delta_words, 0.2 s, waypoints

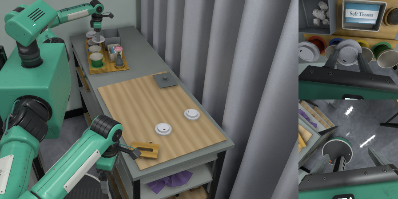R -120 820 621, -1 100 0, -19 0 -98, 110. L -328 928 1806, -5 100 5, 12 5 -99, 54. Base. Camera 1080, 0 63 78, 100 -1 0

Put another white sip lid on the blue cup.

R right 0 tipaway 0 L left 25 down 9 away 23 tipaway 4 tipleft 4 close 1 B500500499
